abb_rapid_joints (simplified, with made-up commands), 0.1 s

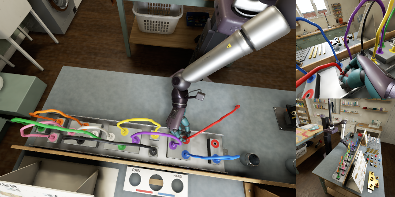R joints 12 73 -33 88 -45 -58 106, 640 -224 921, 48 56 -67, 77 -64 1, 1, tips 21 36 124, 16 59 125, 7 45 62, -10 43 56, -22 42 51. Torso joints 804. Base. Camera 747 -372 1506, -41 -5 -91, -13 99 1
MoveAbsJ [11.7,72.7,-33.0,87.7,-45.0,-58.4,105.8], v10, fine, tool0;
g_MoveTo 1.0;
Set_thumb [21.3,35.8,123.6];
Set_index [16.2,58.6,125.0];
Set_middle [6.8,45.1,62.1];
Set_ring [-9.9,42.9,55.7];
Set_little [-21.7,41.9,51.0];
Set_torso [803.9];
Set_base [0.0,0.0,0.0];

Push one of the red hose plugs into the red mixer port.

MoveAbsJ [11.5,73.8,-32.5,87.5,-44.8,-57.7,105.6], v150, fine, tool0;
g_MoveTo 0.0;
Set_thumb [20.1,70.6,105.8];
Set_index [23.3,23.7,105.1];
Set_middle [6.8,45.2,62.1];
Set_ring [-10.2,43.2,55.7];
Set_little [-21.2,41.2,51.0];
Set_torso [803.0];
Set_base [-0.1,0.0,0.0];
